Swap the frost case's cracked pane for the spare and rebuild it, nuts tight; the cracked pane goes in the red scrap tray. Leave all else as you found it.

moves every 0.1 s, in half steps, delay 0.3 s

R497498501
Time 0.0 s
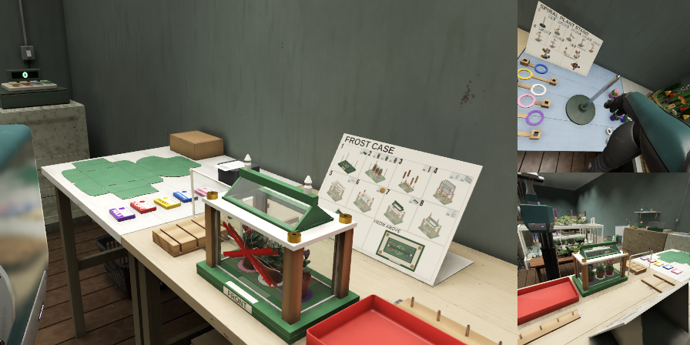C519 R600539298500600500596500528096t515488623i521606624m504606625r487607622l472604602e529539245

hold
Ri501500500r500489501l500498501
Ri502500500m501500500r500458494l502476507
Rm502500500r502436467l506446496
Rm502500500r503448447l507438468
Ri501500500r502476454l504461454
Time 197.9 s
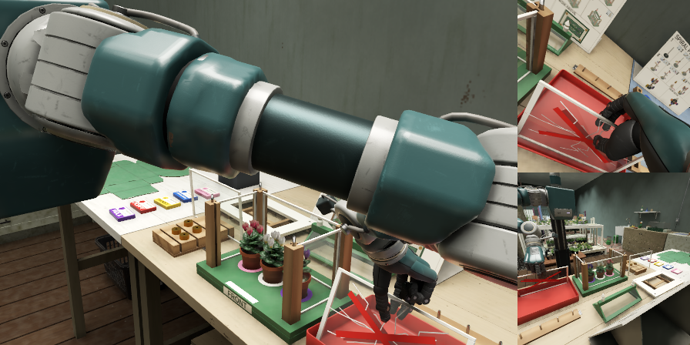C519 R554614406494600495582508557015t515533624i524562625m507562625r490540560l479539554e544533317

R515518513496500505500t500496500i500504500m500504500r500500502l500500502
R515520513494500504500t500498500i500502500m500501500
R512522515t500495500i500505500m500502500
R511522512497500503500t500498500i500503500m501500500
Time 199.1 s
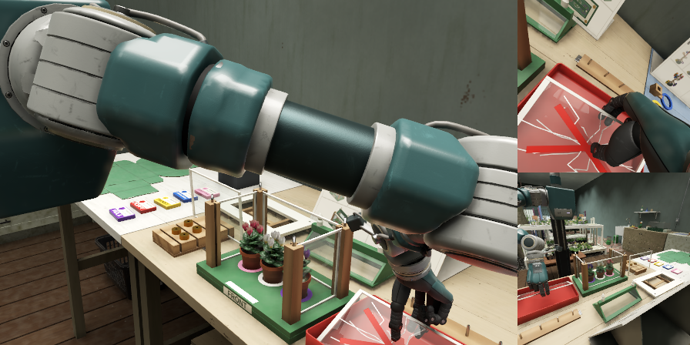C519 R563628414483597486580522556038t515521625i524576625m506573625r490540566l479539559e547537332

R503528503497500503500t500495500i500504500m500505500
R503526503497500501500t500498500i500501500m500502500
R499518502502500494500t500496500i500503500m500505500
R497508501508500488500m500502500
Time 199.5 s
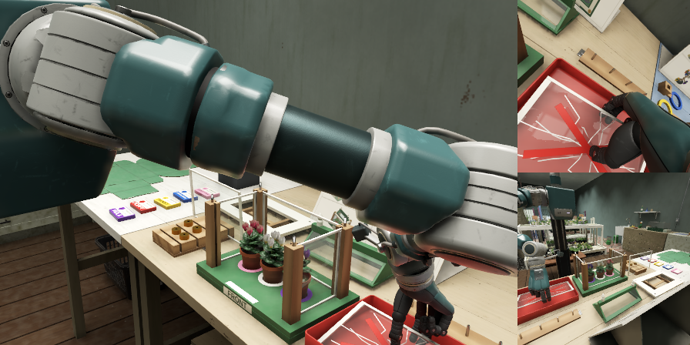C519 R565636415479596483579527555048t515517625i524581625m506577626r490540566l479539559e547540337

R499504502513500485500t500496500i500503500m500504500
R501502503514500484500
R503504503514500484500t500497500i500500501m500503500
R504502506511500485500m500502499
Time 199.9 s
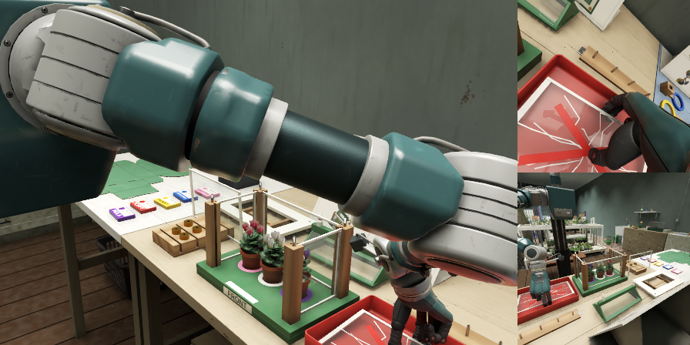C519 R566639416482597485580523556054t515513625i524584625m506581626r490540566l479539559e546543338

R503502505508500488500
R503500505506500494500i500499500
hold
Rm500499501
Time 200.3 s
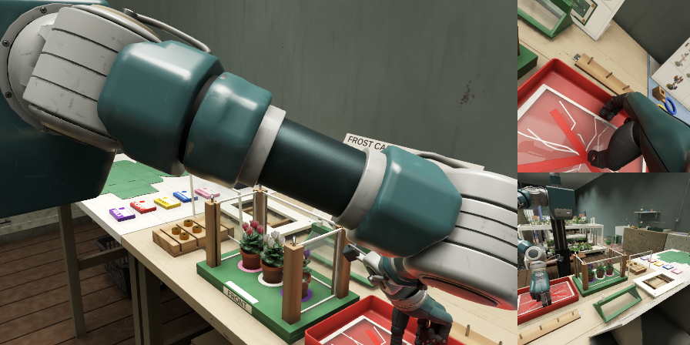C519 R568640417495600495582507557060t514510625i524585626m506585625r490540566l479539559e544545335

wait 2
R497472501
R497444501t501501500i500499500m500499500
R497420501501500498500t501504500i500498500m500497500
R496408501501498498500t500501500
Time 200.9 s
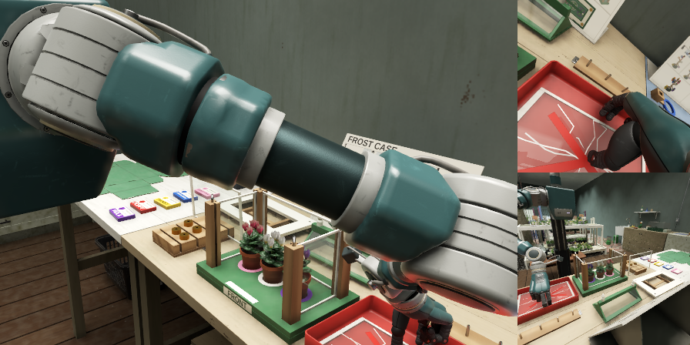C519 R568640418496600497582505557060t514510625i524584626m506584626r490540566l479539559e544546334

R497400503501496498500t500502500
R497400503501496498500t500507499i500496500m500496499r500500498l500500499
R497400503501496498500t500504500i500496500r499500500l500500501
R496402505503494499500t500504499i500497499m500496499l501500500e504450480
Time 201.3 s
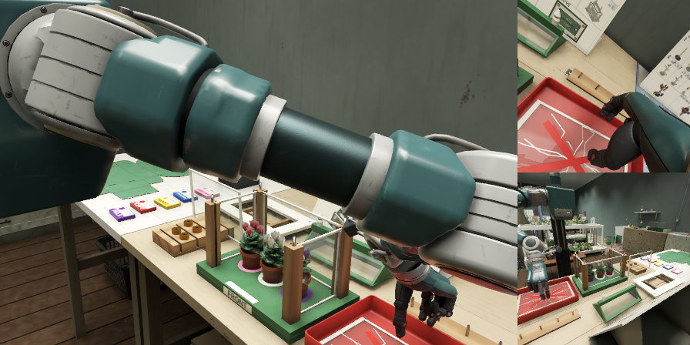C519 R568625418497600498581504558056t515512625i524583626m506582626r490540566l479539559e546539329

R496402505503494499500t500501500i500498500m500498500r500500501e503452480
R497404503501496498500t500502500m500499500
R495416503501496498500t500507500i500496500m500497500r500500499l500500499
R497432503501496498500t500502500r500500501l500500501
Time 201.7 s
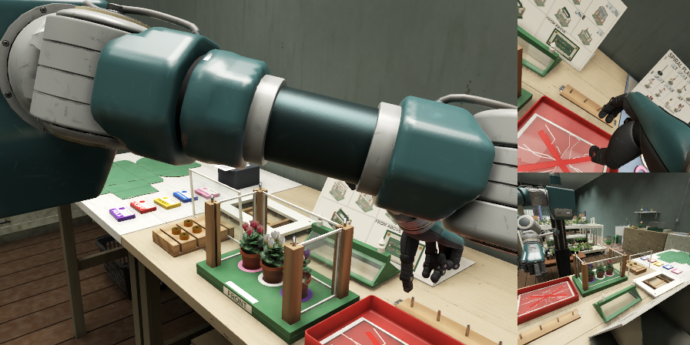C519 R568603419499600499579502561047t515516624i524579625m506578625r490540565l479539559e547529324

R497462503t500505500i500496500m500497500r500500499l500499500
R497486501t500498500i500499500m500499500r500500501l500500501
hold
hold
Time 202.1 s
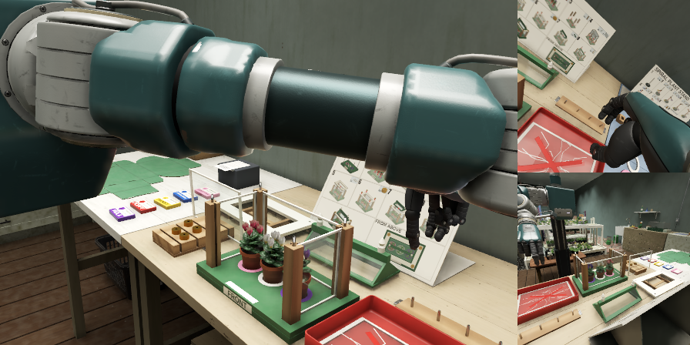C519 R568585419500600500577500563039t515521624i524575625m506575625r490540565l479539559e547522321

Rt500499500 B500501500
B500506500
B500516500
B500528500
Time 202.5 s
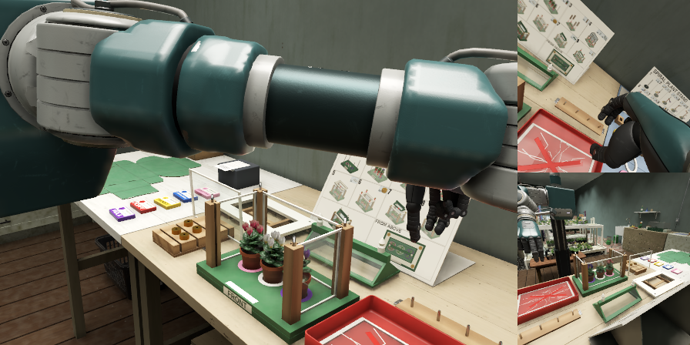C519 R568583419500600500577500563040t515519624i524574625m506574625r490540566l479539560e547521321

B500539500
B500548500
B499556499
B499561499
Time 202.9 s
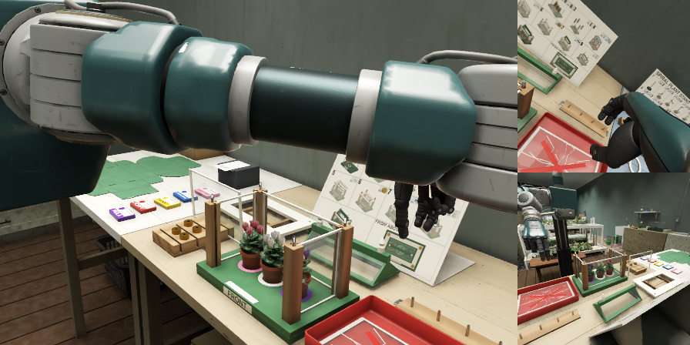C519 R563584425500600500577500563040t515519624i524574625m506574625r490540566l479539560e543521326

B500564499
B500565499
B500565499
B499563500
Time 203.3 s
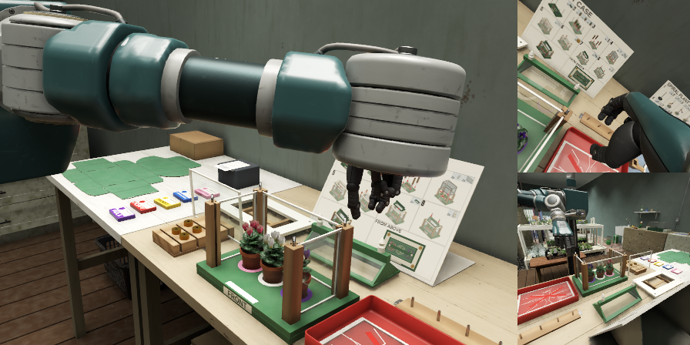C519 R547583445500600500577500563040t515519624i524574625m506574625r490540566l479539560e528521344

B499558500
B500551499
B500543499
B500534499
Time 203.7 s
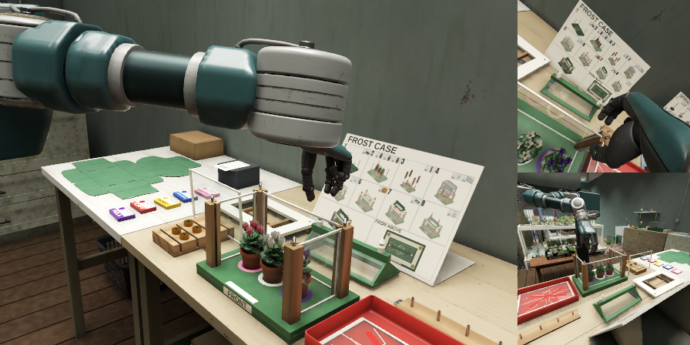C519 R529584466500600500578500563040t515519624i524574625m506574625r490540566l479539560e509521366

B500524500
B500512500
hold
hold
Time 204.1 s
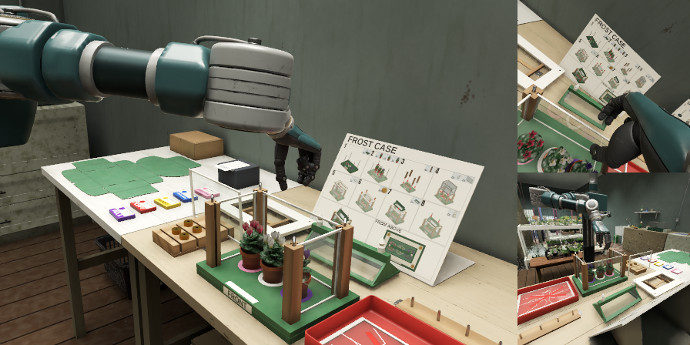C519 R518584480500600500578500563040t515519624i524574625m506574625r490540566l479539560e496521380

R477500526 B500500500
R453498560
R434498585
R430498590
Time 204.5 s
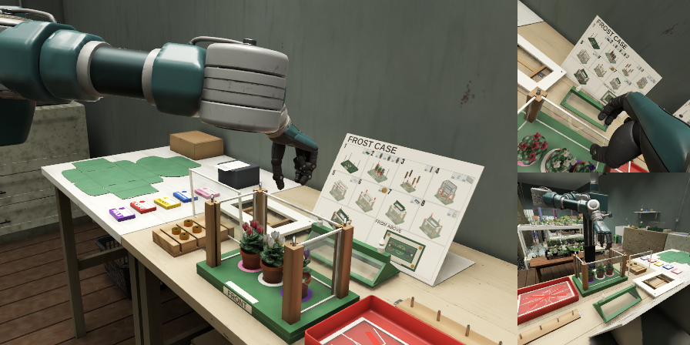C519 R517584480500600500578500563040t515519624i524574625m506574625r490540566l479539560e495521382

R428498588
R429498586
R428498588
R428498590500498500500
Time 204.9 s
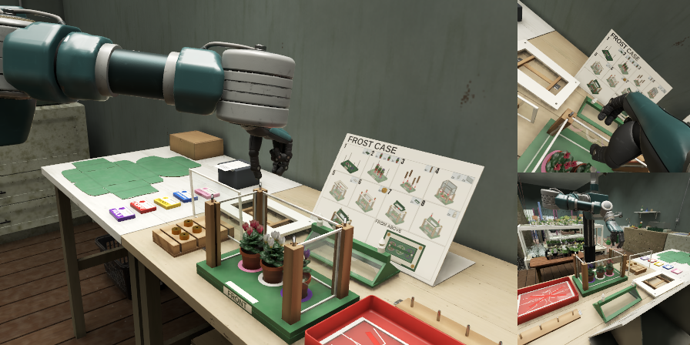C519 R503584499500600499578500563040t515519624i524574625m506574625r490540566l479539560e498523399

R428498590
R428500590
R430500588
R430502588
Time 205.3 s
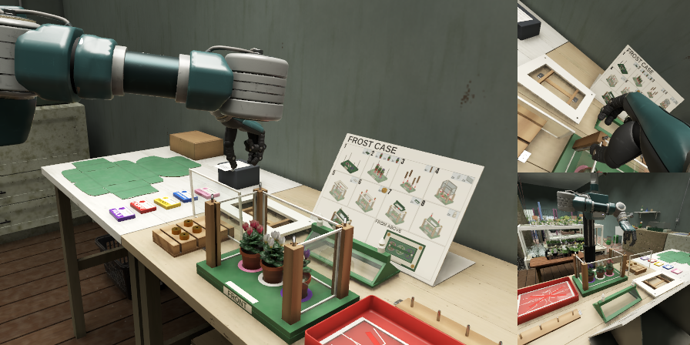C519 R488584518500600499577500564040t515519624i524574625m506574625r490540566l479539560e497526421

R432514583
R439532575
R462554544
R484564516503498499500
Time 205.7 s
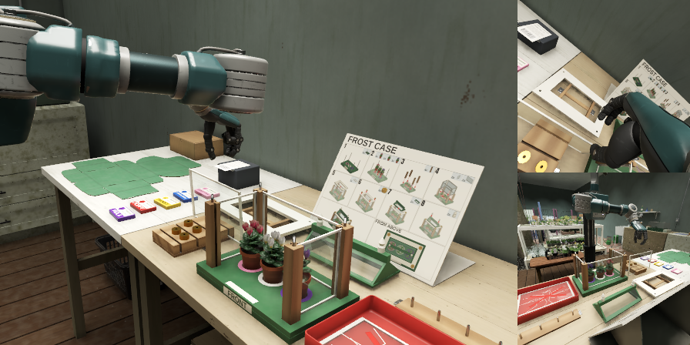C519 R473584538500600499577501564040t515519624i524574625m506574625r490540566l479539560e490527443

R498544499
hold
R499500497500500500500
hold
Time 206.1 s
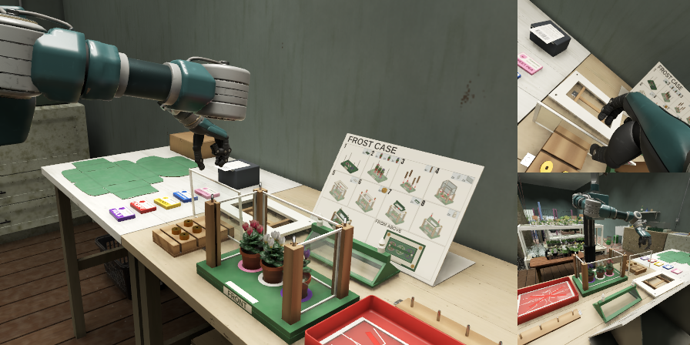C519 R467596546501600499577500564040t515519624i524574625m506574625r490540566l479539560e483533455

hold
R498522499
R501544496t500505500i500498500m500499500r500500499l500500499
R501554496t500502500r500499500
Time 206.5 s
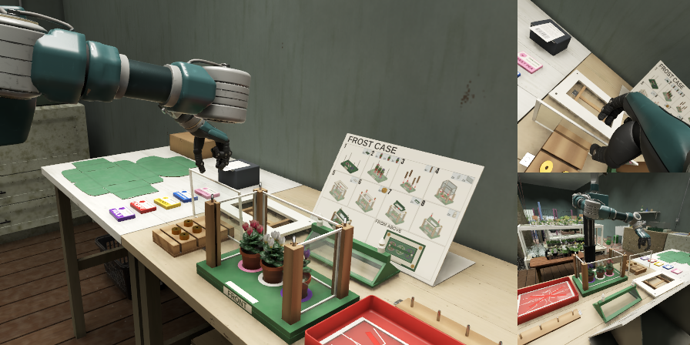C519 R467596546500600500577500564040t515519624i524574625m506574625r490540566l479539560e483534454

R501548496500502500500t500503500r500500499
R499530497t500508498i499496499m500496499r500500498l501500499
R498510499t500504500i500496500m500496500r500501500l501500501
Ri500496500r500500501
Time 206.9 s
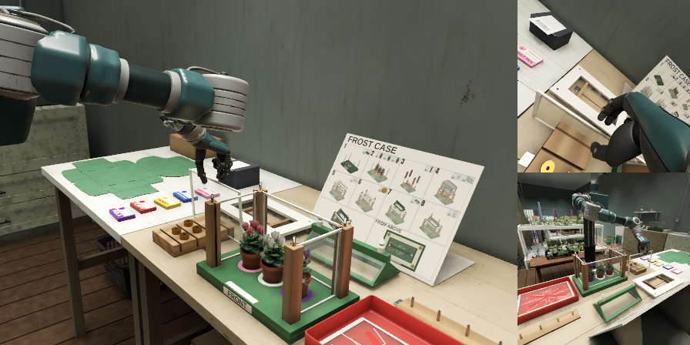C519 R468605545500600499577500564036t515522624i524573625m506573625r490540566l478539559e482537454

R496502499t500501501i500497501m500497501l500500501
R498502499t500502500i500496500m500496500
R498502499t500503500i500495500m500496500
R498502499t500504500i500495500m500496500
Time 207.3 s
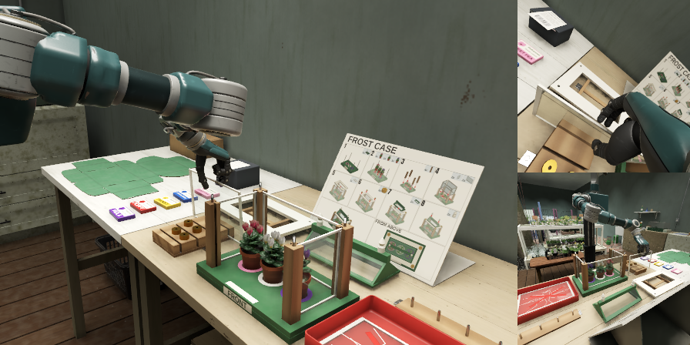C519 R468608545500600500577500564028t515526624i524569625m506569625r490540566l479539560e481540454

Ri500495500m500496500
R497502501t500503500i500495500m500496500
Rt500503500i500495500m500496500
R496502499t500504500i500495500m500496500
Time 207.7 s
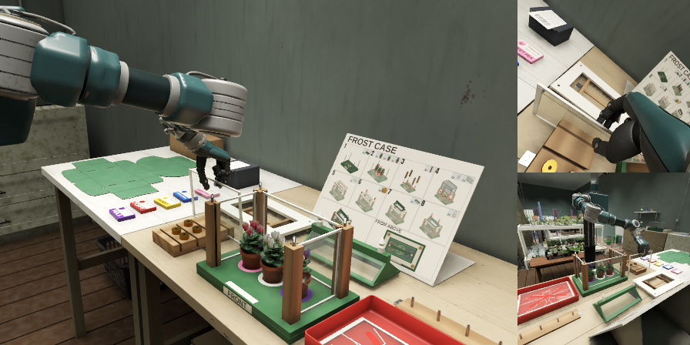C519 R468609545500600500577500564019t515530624i524563625m506565625r490540566l479539560e481540454

Ri500495500m500496500
R498500499t500504500m500496500
Rt500504500i500500499m500496500
Rt499504500i500500499m500496500
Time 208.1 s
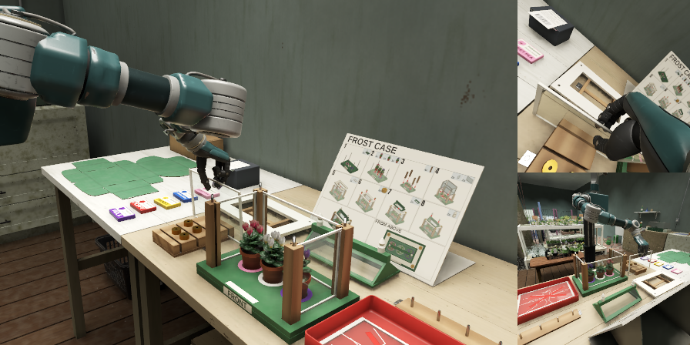C519 R468609545500600500577500564011t515533624i524558626m506560625r490540566l479539560e481540454

Rt499504500m501500500
Rt500504500m500501500
Rt500504500
Rt500502499i499499500m499497499
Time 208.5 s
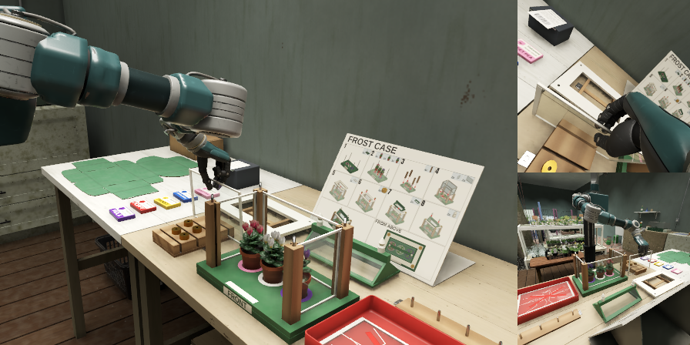C519 R468609545500600500577500563004t515538624i524557625m506557626r490540566l479539560e481540454

Rt501508497i499495499m500494498r500500498l500500498
Rt502513494i498492497m500491496r500500497
Rt502515494i498492497l501500497
Ri498492497m499491496r500500497
R496494499r500500497l501501497
R494474498
R494446498r500500497l500500498
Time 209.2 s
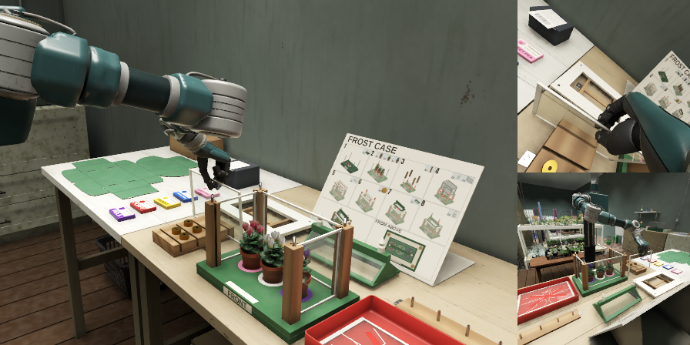C519 R468609545500600500577500564000t515542624i523556625m507556625r490540564l478539558e481540454

R494416498i499493497l500500498
R496396499r500501497l500500498
R497390501500500500500
R499390502t501514494i499492497r500501498l500501498
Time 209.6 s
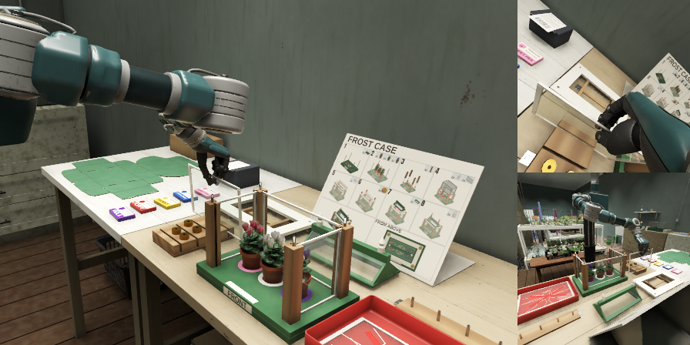C519 R468604545500600500577500564000t515541624i523556625m506556625r490540561l479540555e482537454

R497390501e506452502
R497390497r500501498
R500392487
R506398475
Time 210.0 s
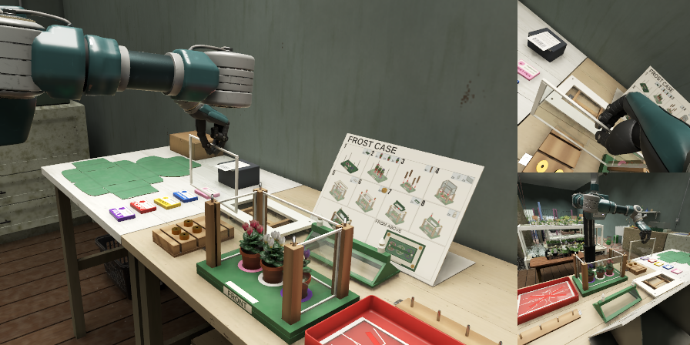C519 R468581545500600500577500564000t515542624i523556625m506555625r490541558l479540553e485525454

R513422448498500499500r499502499l500501499
R523450419
R529476402497502497500
R530492398
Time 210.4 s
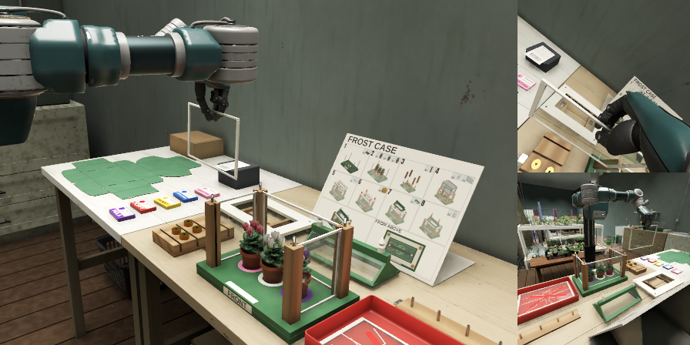C519 R469558542500600500577500564000t515542623i523556625m506555625r490542556l478541551e487514451

R528500398496502499500
R528502398496502499500
R527502399496500499500
R528500398495500496500
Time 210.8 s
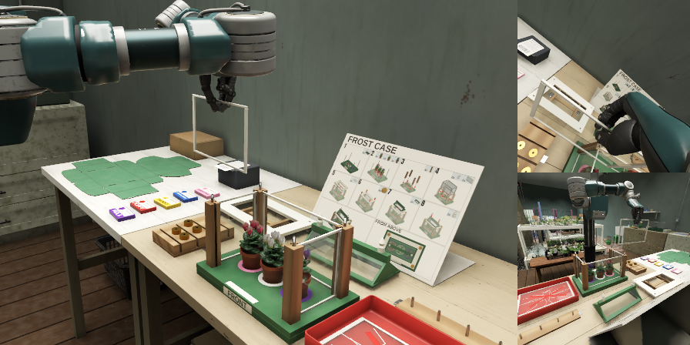C519 R475552522502600499578499563000t515542623i523556625m506555625r490543555l478542551e494510434

R528500398
R527500399496502499500
R527500399496502499500
R527500399496502499500
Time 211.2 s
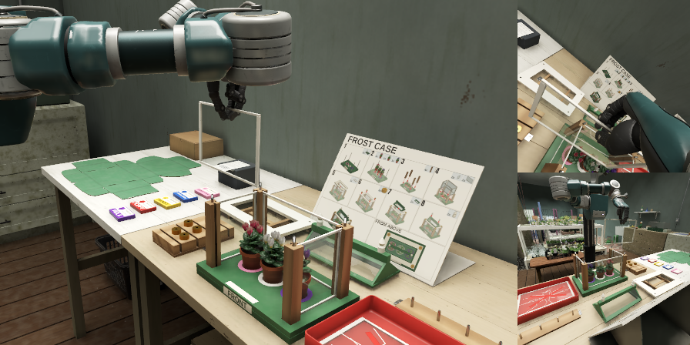C519 R482552500503600496578500562000t515542623i523556625m506555625r490543555l478542551e498511412

R525502407496502499500
R522504421
R518508439499500497500
R513508454t500514495
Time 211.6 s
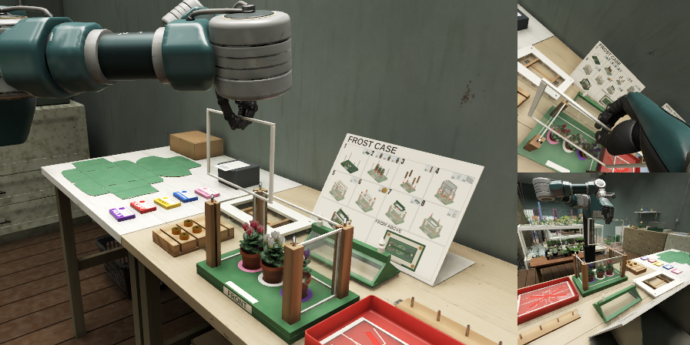C519 R489553477504600494579500562000t515542623i523556625m506555625r490543555l478542551e496512387

R506506475498500499500
R501500492
hold
hold
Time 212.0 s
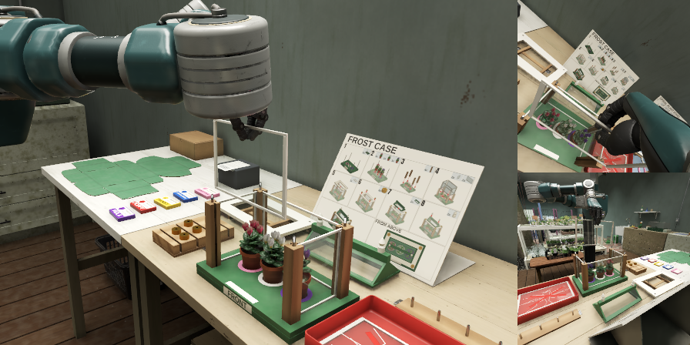C519 R493554463506600494579500561000t515542623i523556625m506555625r490543555l478542551e489514370

hold
hold
hold
R495506503497498497500
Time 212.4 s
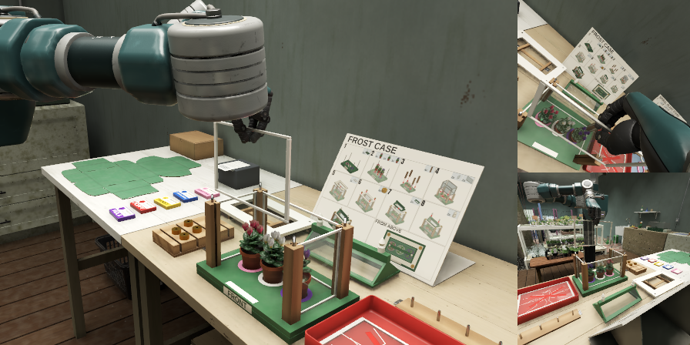C519 R494555462505600493579500561000t515541624i523556625m506555625r490543555l478542551e489514368

R492514504495494496500
R493526502
R494536500
R494538500
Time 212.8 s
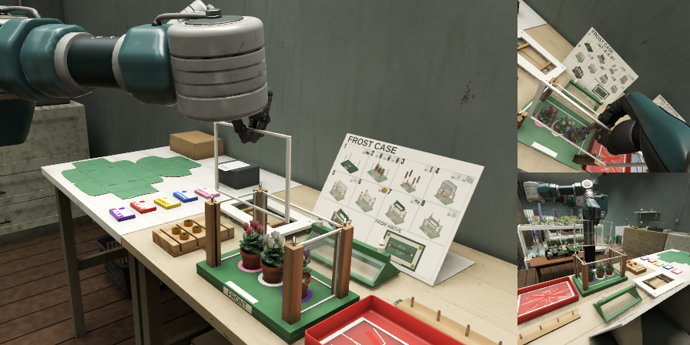C519 R494555461506599492579500562000t515541624i523556625m506555625r490543555l478542551e489514369

R495530503
R491516508
R488504511
R492498512501502498500
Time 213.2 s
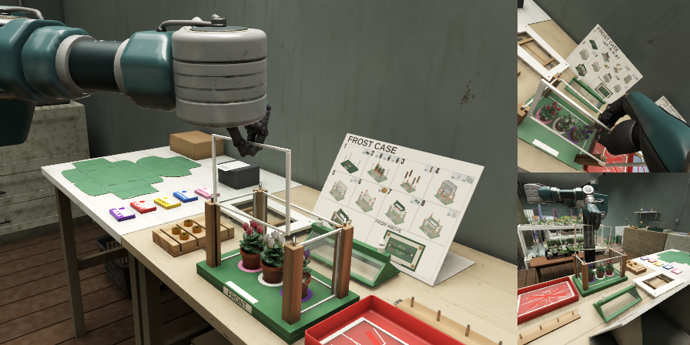C519 R493562462507599491577500563000t515541624i523556625m506555625r490543555l478542551e489516369

R496498511501506498500
R499498510500508500500
R501498511
R500500506500496500500
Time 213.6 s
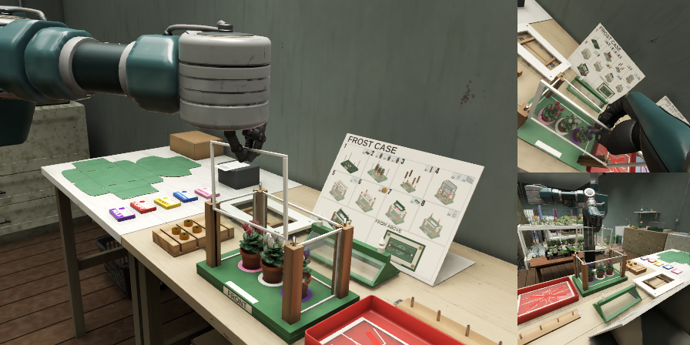C519 R492565463507599491577500563000t515541624i523556625m506555625r490543555l478542551e490517371

R498502499502488501500
R497500497502490501500
hold
hold
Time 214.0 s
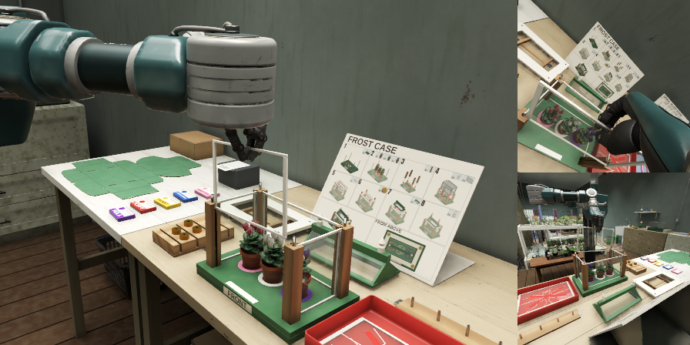C519 R493565465507599491579500561000t515541624i523556625m506555625r490543555l478542551e491518374

hold
hold
R498500499502498501500
R498502499
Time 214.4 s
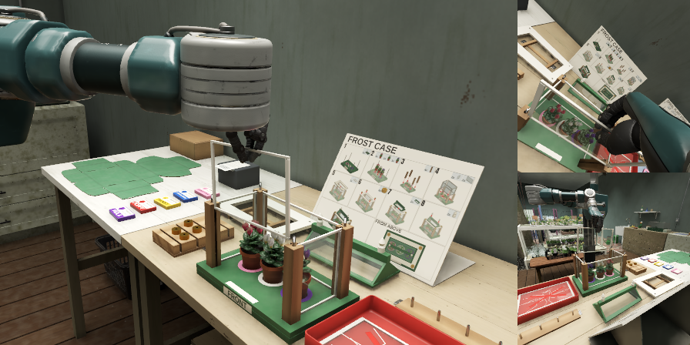C519 R493565465507599492576500565000t515541624i523556625m506555625r490543555l478542551e490518372

R499502497503500503500
R499502497503500503500
R500502500
R497500501502498501500
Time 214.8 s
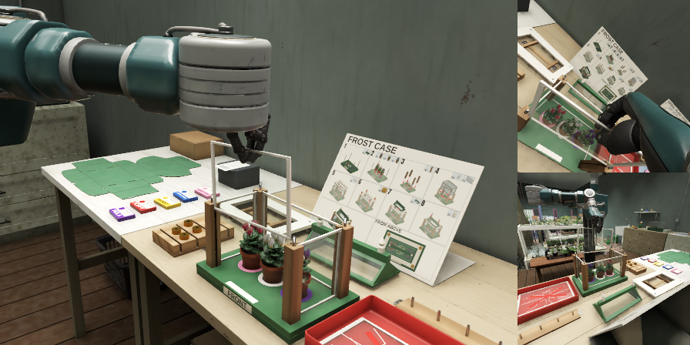C519 R493566465507600493576500565000t515541624i523556625m506555625r490543555l478542551e490518371

R496498499502500501500
R495498496
R498500499
R501500503500498500500
